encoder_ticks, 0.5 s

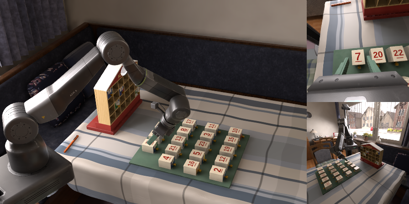R joints 25 66 63 25 79 -146, 541 -193 78, -19 55 -81, 94 33 0, 55. Torso joints 499. Base. Camera -463 -1225 1134, 60 61 -52, 69 -72 -5
2337,2798,2759,2328,2949,391,55,499,0,0,2048

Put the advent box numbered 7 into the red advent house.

2334,2851,2738,2327,2924,371,55,499,0,0,2048
